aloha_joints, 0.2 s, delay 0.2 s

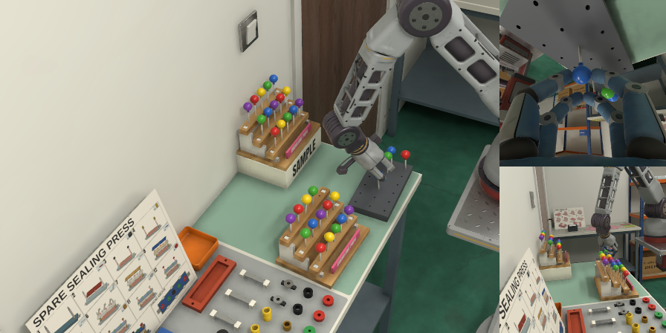R joints -25 36 125 -23 52 78, 582 66 94, -31 -48 -82, 84 -55 1, 22, tips 18 -20 146, 18 18 147, -18 7 147, -18 -6 147. Torso joints 463. Base. Camera 158 1352 1350, 41 -61 -68, -86 -51 -7
[-0.435, 0.628, 2.177, -0.400, 0.905, 1.356, 0.18, 0.018, -0.020, 0.146, 0.018, 0.018, 0.147, -0.018, 0.007, 0.147, -0.018, -0.006, 0.147, 0.463, 0.000, 0.000, 0.000]

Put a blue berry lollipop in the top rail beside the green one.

[-0.439, 0.592, 2.170, -0.385, 0.946, 1.337, 0.04, 0.018, -0.008, 0.143, 0.018, 0.002, 0.141, -0.018, -0.006, 0.139, -0.018, 0.007, 0.139, 0.463, 0.000, 0.000, 0.000]
